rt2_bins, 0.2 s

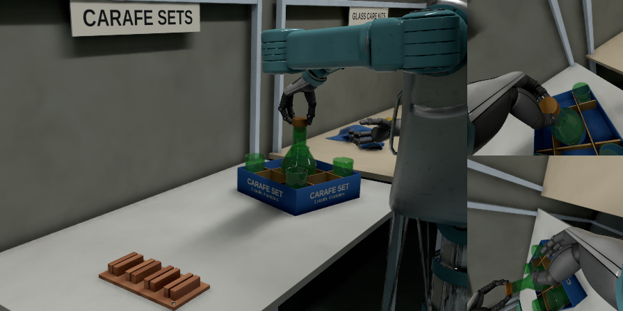R 411 -341 169, 50 84 18, 66 -24 -71, 44, tips 15 17 124, 21 76 125, 4 77 125. L 492 -132 220, 1 -22 -98, -100 0 -1, 35, tips 15 -21 124, 21 -71 125, 3 -71 125. Base. Camera -238 1151 506, 58 -77 -26, -80 -60 1

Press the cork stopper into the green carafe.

0 128 128 128 128 128 128 138 128 128 128 128 128 128 128 128 128 127 128 123 128 128 128 200 128 128 128 128 128 128 128 128 128 128 128 128
